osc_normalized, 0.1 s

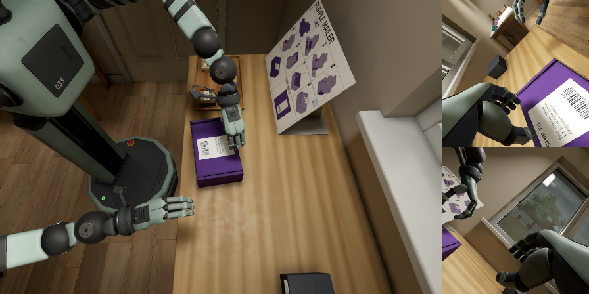R 536 -257 935, 69 36 -63, 59 22 77, 35, tips 13 15 104, 18 63 105, 3 63 105, -11 64 102. L 603 -27 910, 1 -1 -100, -53 85 -1, 43, tips 13 -12 105, 18 -67 106, 4 -67 106, -10 -68 103. Base. Camera 655 -360 1476, -11 46 -88, 97 23 0

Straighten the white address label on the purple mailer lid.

[0.000, 0.000, 0.000, 0.000, 0.000, 0.000, 0.15, 0.000, 0.000, 0.000, 0.000, 0.000, 0.000, 0.000, 0.000, 0.000, 0.000, 0.000, 0.000, -0.024, 0.028, 0.048, -0.020, -0.022, 0.083, -0.07, 0.000, 0.000, 0.000, 0.000, 0.000, 0.000, 0.000, 0.000, 0.000, 0.000, 0.000, 0.000, 0.000, 0.000, 0.000]
